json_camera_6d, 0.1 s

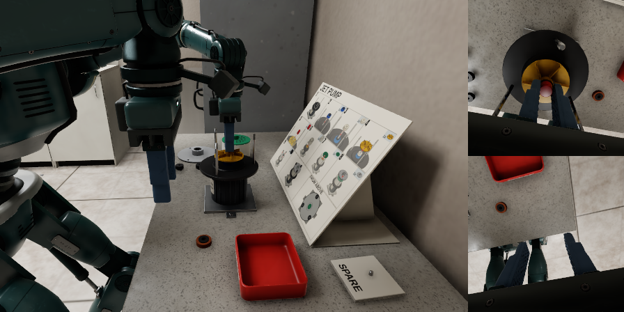R -93 34 388, 0 91 41, 8 40 -91, 50. L -12 -27 694, 0 92 40, 8 40 -91, 17. Base. Camera 404, 0 -92 -40
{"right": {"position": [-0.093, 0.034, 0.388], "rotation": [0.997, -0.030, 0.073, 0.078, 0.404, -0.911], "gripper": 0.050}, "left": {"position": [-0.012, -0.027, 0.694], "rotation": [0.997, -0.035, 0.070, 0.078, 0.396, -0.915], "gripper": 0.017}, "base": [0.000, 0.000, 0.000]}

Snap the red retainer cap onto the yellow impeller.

{"right": {"position": [-0.092, 0.035, 0.388], "rotation": [0.997, -0.028, 0.073, 0.079, 0.404, -0.911], "gripper": 0.050}, "left": {"position": [-0.012, -0.010, 0.702], "rotation": [0.997, -0.030, 0.072, 0.078, 0.397, -0.915], "gripper": 0.000}, "base": [0.000, 0.000, 0.000]}
